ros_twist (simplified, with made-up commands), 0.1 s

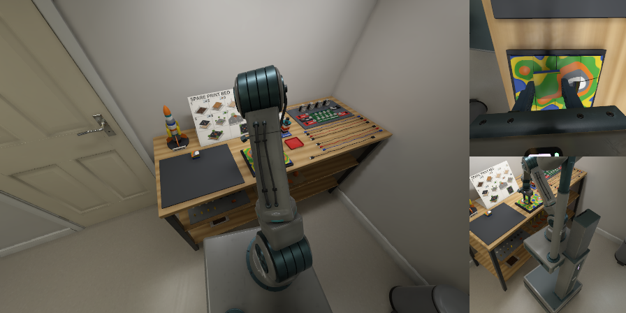R 532 -94 79, 0 0 -100, 97 23 0, 44. Base. Camera 0 135 715, 64 -13 -75, -19 -98 0

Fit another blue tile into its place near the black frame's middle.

twist: {linear: {x: -0.012, y: -0.079, z: -0.024}, angular: {x: 0.02, y: 0.00, z: -0.23}}
gripper: {position: 0.034}
cmd_vel: {linear: {x: 0.000, y: 0.000}, angular: {z: 0.00}}
